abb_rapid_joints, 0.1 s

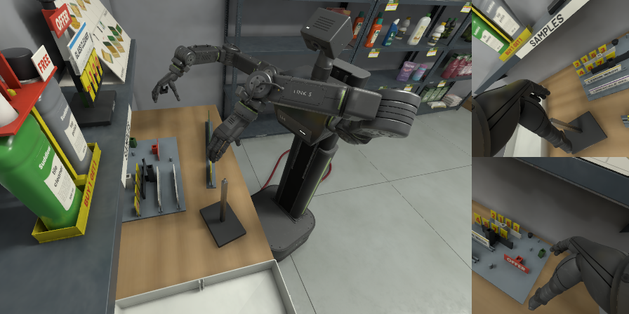R joints 27 90 -15 108 84 -58 44, 502 -418 1063, 15 32 -94, 96 -29 5, 81, tips 13 -11 103, 20 89 104, 5 90 105, -9 33 55, -18 33 50. L joints 136 29 -115 102 94 -69 71, 527 72 1162, 0 0 -100, -100 0 0, 81, tips 13 10 103, 18 -89 104, 3 -90 105, -11 -90 102, -24 -88 86. Torso joints 696. Base. Camera 811 470 1609, -46 -55 -70, -81 58 7
T_ROB_R: MoveAbsJ [26.6,89.7,-14.6,107.9,83.7,-58.3,43.5], vmax, fine, tool0;
T_ROB_R: g_MoveTo 80.6;
T_ROB_R: Set_thumb [12.6,-10.6,103.2];
T_ROB_R: Set_index [19.9,88.9,104.3];
T_ROB_R: Set_middle [5.2,89.6,105.3];
T_ROB_R: Set_ring [-8.6,33.4,55.4];
T_ROB_R: Set_little [-17.9,32.6,50.2];
T_ROB_L: MoveAbsJ [136.3,28.8,-114.6,102.3,94.0,-68.8,71.0], vmax, fine, tool0;
T_ROB_L: g_MoveTo 80.6;
T_ROB_L: Set_thumb [12.7,10.4,103.3];
T_ROB_L: Set_index [17.7,-89.0,104.3];
T_ROB_L: Set_middle [3.3,-89.5,105.2];
T_ROB_L: Set_ring [-10.5,-90.1,102.1];
T_ROB_L: Set_little [-23.6,-87.9,85.7];
Set_torso [696.5];
Set_base [0.0,0.0,0.0];

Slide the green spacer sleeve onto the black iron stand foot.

T_ROB_R: MoveAbsJ [45.2,72.7,-34.8,96.8,73.5,-56.8,49.9], vmax, fine, tool0;
T_ROB_R: Set_thumb [12.5,-10.3,103.3];
T_ROB_R: Set_middle [4.8,89.6,105.3];
T_ROB_R: Set_ring [-8.6,33.5,55.1];
T_ROB_R: Set_little [-17.3,32.6,50.6];
T_ROB_L: MoveAbsJ [136.4,28.9,-114.6,102.3,94.2,-68.9,70.9], vmax, fine, tool0;
